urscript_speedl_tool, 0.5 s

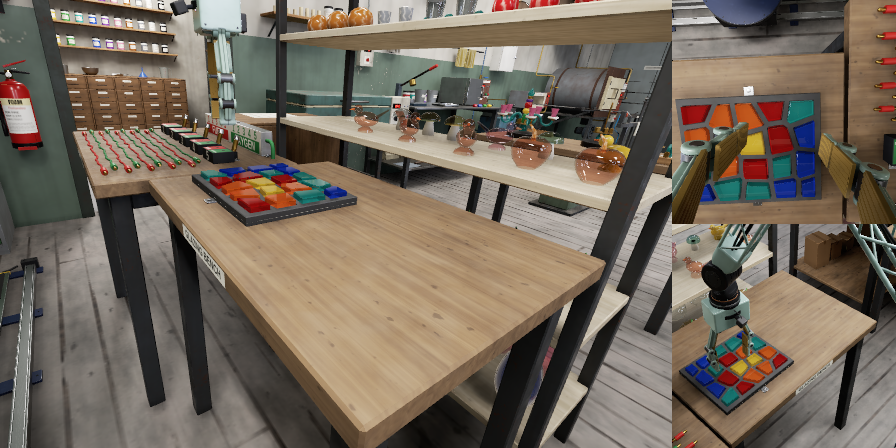R -259 90 854, 0 100 1, -44 0 90, 104. Camera 1073, 2 38 92, 100 -6 0

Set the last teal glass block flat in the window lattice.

speedl(in_tool([-0.089, -0.116, -0.001, 0.00, 0.00, -0.01]), a=5)
rq_move(0)
